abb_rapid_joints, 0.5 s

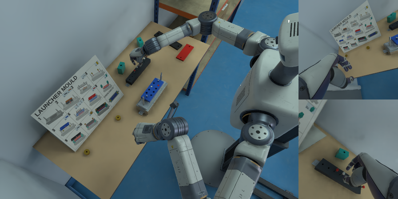R joints 82 28 -91 77 50 -67 68, 704 -144 90, 0 0 -100, 99 -17 0, 9, tips 15 30 124, 15 63 126, 7 44 74, -10 40 66, -21 39 60. L joints 74 81 -57 133 69 -84 55, 450 320 244, -1 0 -100, -100 -9 1, 23, tips 14 -28 125, 24 -65 125, 6 -66 126, -10 -40 66, -22 -39 60. Torso joints 667. Base. Camera 324 591 1045, 19 -48 -86, -93 -37 0
T_ROB_R: MoveAbsJ [82.1,28.2,-91.5,77.0,50.1,-66.6,68.2], vmax, fine, tool0;
T_ROB_R: g_MoveTo 8.9;
T_ROB_R: Set_thumb [14.9,29.7,124.5];
T_ROB_R: Set_index [15.4,63.2,125.6];
T_ROB_R: Set_middle [6.6,44.0,73.7];
T_ROB_R: Set_ring [-9.7,40.3,65.9];
T_ROB_R: Set_little [-21.3,38.7,59.5];
T_ROB_L: MoveAbsJ [73.7,80.8,-56.9,132.7,69.4,-83.6,55.3], vmax, fine, tool0;
T_ROB_L: g_MoveTo 22.7;
T_ROB_L: Set_thumb [14.5,-27.8,124.6];
T_ROB_L: Set_index [23.7,-65.0,125.0];
T_ROB_L: Set_middle [5.9,-65.9,125.7];
T_ROB_L: Set_ring [-10.0,-39.9,66.0];
T_ROB_L: Set_little [-21.5,-39.1,59.5];
Set_torso [666.8];
Set_base [0.0,0.0,0.0];

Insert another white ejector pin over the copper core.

T_ROB_R: MoveAbsJ [80.2,27.9,-91.7,75.8,49.0,-64.7,68.7], vmax, fine, tool0;
T_ROB_R: Set_thumb [15.1,29.6,124.4];
T_ROB_R: Set_index [15.2,62.9,125.6];
T_ROB_R: Set_middle [6.5,43.7,73.0];
T_ROB_R: Set_ring [-9.8,39.5,65.9];
T_ROB_R: Set_little [-20.7,38.7,59.0];
T_ROB_L: MoveAbsJ [73.6,80.8,-56.9,132.7,69.3,-83.5,55.3], vmax, fine, tool0;
T_ROB_L: g_MoveTo 22.9;
T_ROB_L: Set_thumb [14.6,-27.3,123.8];
T_ROB_L: Set_middle [5.9,-66.3,124.9];
T_ROB_L: Set_ring [-10.0,-39.9,65.8];
T_ROB_L: Set_little [-21.1,-39.2,58.9];
Set_base [0.1,0.0,0.0];
